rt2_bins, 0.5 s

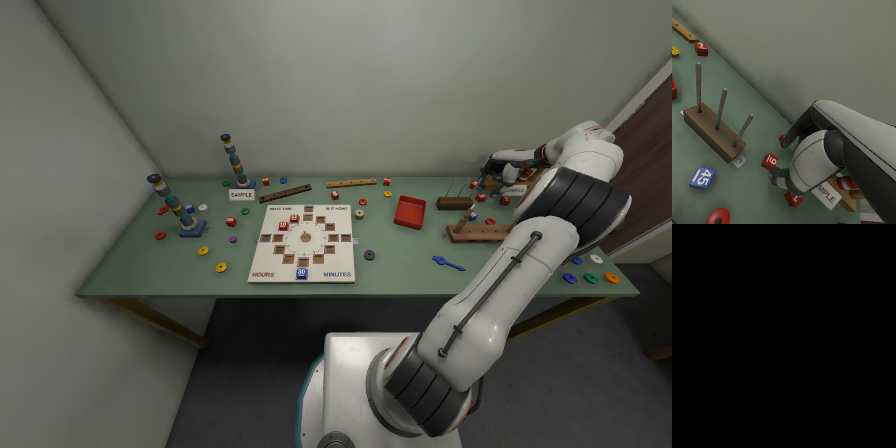R 668 -423 846, 0 1 -100, 97 23 0, 24, tips 21 34 177, 21 99 178, 9 61 105, -14 57 94, -30 56 85. Base. Head 0 50. Camera 19 154 1410, 64 0 -77, 0 -100 0

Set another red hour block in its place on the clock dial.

0 128 130 127 128 128 128 210 128 128 128 128 128 128 128 128 128 128 128 128 128 128 128 128 128 128 128 128
